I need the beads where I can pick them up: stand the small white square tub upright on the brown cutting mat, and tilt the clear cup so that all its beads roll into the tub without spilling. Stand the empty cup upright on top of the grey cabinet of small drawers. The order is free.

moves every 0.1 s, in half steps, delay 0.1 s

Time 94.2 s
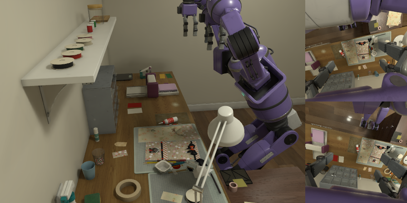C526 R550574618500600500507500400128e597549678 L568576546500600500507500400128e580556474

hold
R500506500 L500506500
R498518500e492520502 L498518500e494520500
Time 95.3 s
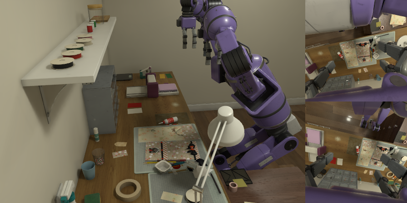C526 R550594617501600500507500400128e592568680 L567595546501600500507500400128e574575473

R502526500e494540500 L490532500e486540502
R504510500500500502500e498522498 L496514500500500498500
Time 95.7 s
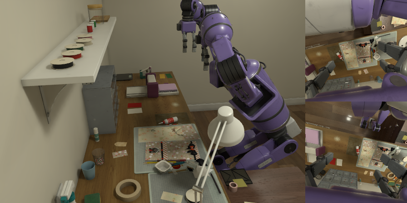C526 R550597617500600500507500400128e591574680 L566599546502600500507500400128e572580474

hold
hold
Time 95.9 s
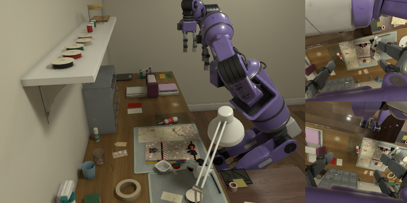C526 R550597617500600500507500400128e591573680 L566599546502600500507500400128e572580474

R501514516500506498460
R503526534500512498460
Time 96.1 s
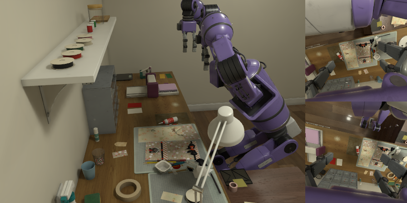C526 R550598619500600500505500400128e591574682 L566600546502600500507500400128e572580474

R506538552498518500460
R506548564498524500500
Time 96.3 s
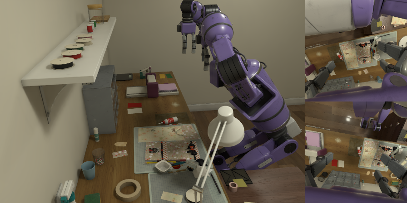C526 R551603626500600499496499400127e592579687 L566600546502600500507500400128e572580473

R506558572500528500500
R506562574500528498464e502578564 L500500500
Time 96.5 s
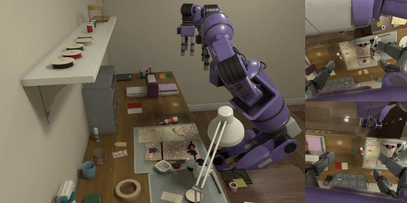C526 R551608632500600499488499401106e592587695 L566600546502600500507500400128e572580473

R504552556500522498500e506560548
R503536536502514498500e509536528
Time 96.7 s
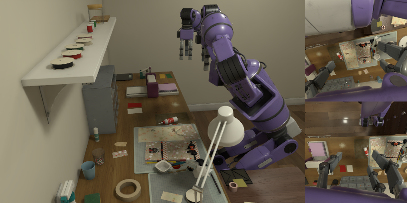C526 R552615640500600498477498403088e592595701 L566599547502600500507500400128e572580473

R503528526502510500500e513526520
R501526524500510500500e513524518
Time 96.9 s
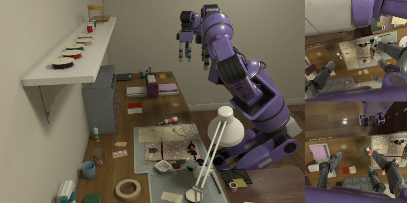C526 R552618642500600498475499403086e593598703 L566600546502600500507500400128e572580473

R501526526500512500500e515524518
R501528526500512498500e513524516
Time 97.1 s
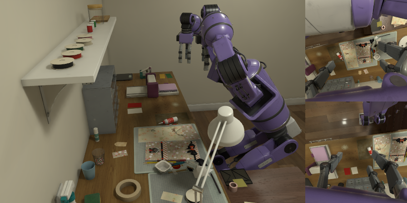C526 R552622645500600498469498405086e595601705 L566600546502600500507500400128e572580473

R501528520500510498500e511524516
R501528518502510500500e520512511
